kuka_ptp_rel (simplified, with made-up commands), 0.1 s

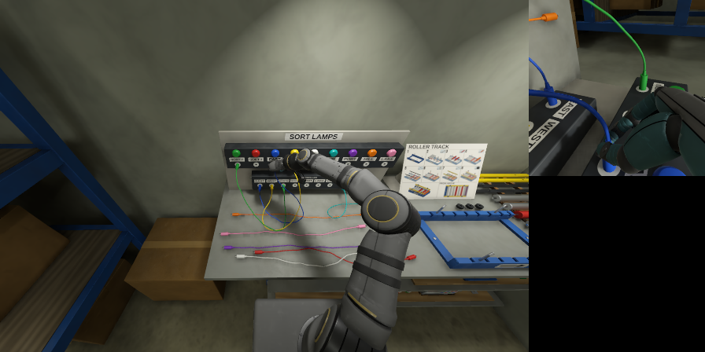R joints 37 51 60 80 0 27 -113, 652 112 228, 70 1 -71, -2 100 0, 0, tips 15 31 104, 15 45 104, 5 37 54. Torso joints 581. Base. Head 0 42. Camera 20 159 741, 75 0 -66, 0 -100 0

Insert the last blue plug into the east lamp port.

PTP_REL {A1 0.34, A2 -0.25, A3 0.18, A4 0.69, A5 0.08, A6 -0.33, A7 -0.01}
GRIP(0.2)
